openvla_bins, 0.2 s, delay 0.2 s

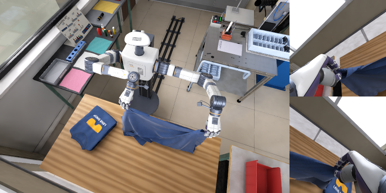R -120 73 1033, -10 66 74, -41 65 -64, 0, tips 16 42 123, 21 57 126, 4 57 125, -12 52 122, -28 54 109. L 394 234 942, -4 68 73, 17 -72 68, 0, tips 16 -44 122, 21 -58 125, 4 -57 124, -12 -54 122, -28 -56 109. Base. Camera 1333, -1 -48 -88

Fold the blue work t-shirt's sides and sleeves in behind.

128 121 115 128 128 128 0 128 128 128 128 128 128 128 128 128 128 128 128 128 128 128 128 121 116 128 128 128 0 128 128 128 128 128 128 128 128 128 128 128 128 128 128 128 128 128 128
